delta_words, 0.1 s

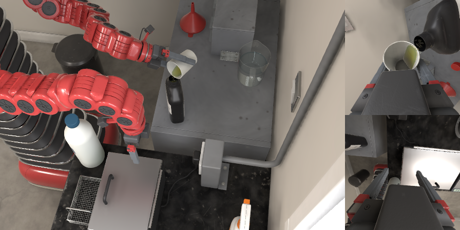R -150 1083 490, 0 100 0, -18 0 -98, 80. L -5 1101 793, 88 48 -2, -46 85 23, 62. Camera 1351, -4 88 48, 100 5 0

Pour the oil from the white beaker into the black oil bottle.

R right 0 tipaway 0 L left 1 up 2 tipaway 1 tipright 1 close 2
